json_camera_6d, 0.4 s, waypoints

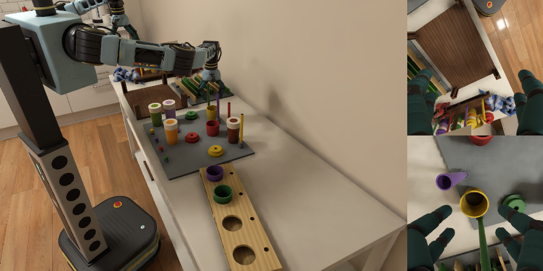R 39 -192 1325, 4 84 55, -100 8 -5, 61, tips 19 -39 131, 19 38 131, -19 38 131, -19 -38 131. L -393 -467 1389, 5 80 59, -100 -1 9, 112, tips 19 66 131, 19 -66 131, -19 -66 131, -19 66 131. Base. Camera 707, -5 -83 -55
{"right": {"position": [0.039, -0.192, 1.325], "rotation": [0.082, 0.544, -0.835, -0.996, 0.076, -0.048], "gripper": 0.061, "thumb": [0.019, -0.039, 0.131], "index": [0.019, 0.038, 0.131], "middle": [-0.019, 0.038, 0.131], "ring": [-0.019, -0.038, 0.131]}, "left": {"position": [-0.393, -0.467, 1.389], "rotation": [-0.076, 0.594, -0.801, -0.996, -0.006, 0.090], "gripper": 0.112, "thumb": [0.019, 0.066, 0.131], "index": [0.019, -0.066, 0.131], "middle": [-0.019, -0.066, 0.131], "ring": [-0.019, 0.066, 0.131]}, "base": [0.000, 0.000, 0.000]}

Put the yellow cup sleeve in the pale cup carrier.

{"right": {"position": [0.043, -0.149, 1.351], "rotation": [0.027, 0.553, -0.833, -0.999, 0.052, 0.002], "gripper": 0.061, "thumb": [0.018, -0.038, 0.131], "index": [0.019, 0.039, 0.131], "middle": [-0.019, 0.038, 0.131], "ring": [-0.019, -0.038, 0.131]}, "left": {"position": [-0.393, -0.467, 1.389], "rotation": [-0.076, 0.593, -0.802, -0.996, -0.006, 0.090], "gripper": 0.112, "thumb": [0.019, 0.066, 0.131], "index": [0.019, -0.066, 0.131], "middle": [-0.019, -0.066, 0.131], "ring": [-0.019, 0.066, 0.131]}, "base": [0.000, 0.000, 0.000]}
